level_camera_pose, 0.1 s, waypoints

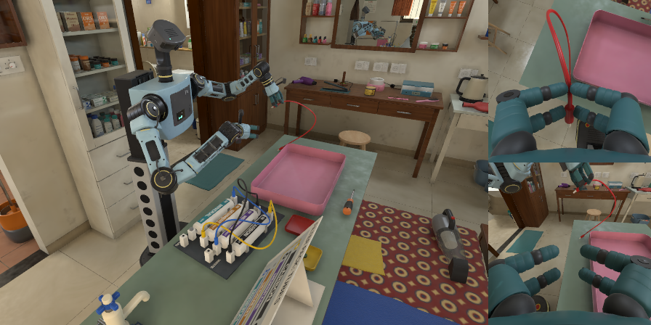R 13 510 1219, 35 33 88, 93 0 -37, 24, tips 19 -20 109, 19 20 109, -19 20 109, -19 -20 109. L 196 489 1503, 50 86 -7, -16 1 -99, 1, tips 19 8 109, 19 -10 109, -19 -12 108, -19 12 109. Base. Camera 764, 0 49 87, 100 1 0
R503628555535533588593500463024t500500500i500500500m500500500r500500500 L549622626550586493484501401001t500500500i500500500m500500500r500500500 B500500500

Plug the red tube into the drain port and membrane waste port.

R504631555537529588592501462025 L544612622559580488479501402000t500493495i500510493m500509494r500491494
